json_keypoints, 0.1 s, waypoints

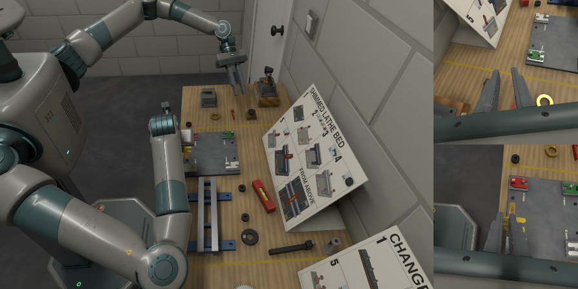R 450 43 92, 4 55 -84, 100 -6 1, 11. L 700 296 142, 23 -65 -73, -94 -34 1, 23. Base. Camera 545 -615 769, 4 69 -72, 100 -6 0
{"right": {"points": [444.6, -22.7, 191.9, 434.1, 44.0, 91.5, 465.1, 42.0, 91.7]}, "left": {"points": [672.8, 373.9, 228.9, 679.6, 288.9, 141.8, 720.2, 303.3, 141.5]}, "base": [0.0, 0.0, 0.000]}

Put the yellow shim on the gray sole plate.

{"right": {"points": [442.5, -65.4, 161.5, 433.1, -0.4, 60.6, 453.3, -0.6, 60.6]}, "left": {"points": [673.0, 374.4, 228.3, 679.8, 289.4, 141.2, 720.4, 303.8, 140.9]}, "base": [0.3, 0.0, 0.000]}
